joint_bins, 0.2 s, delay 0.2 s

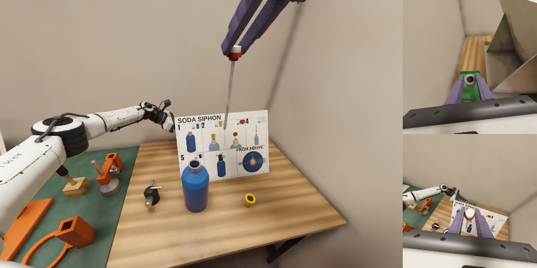R joints 108 9 -48 86 -106 100 37, 501 51 522, 57 44 -69, 61 -80 0, 31. L joints 82 38 -98 42 -32 50 -76, 717 245 117, 47 -65 -60, -81 -59 0, 34. Torso joints 319. Base. Camera 154 24 542, 77 23 -60, 28 -96 0

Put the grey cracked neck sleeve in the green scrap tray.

128 128 128 128 128 128 128 41 125 126 130 124 129 129 125 49 128 128 128 128
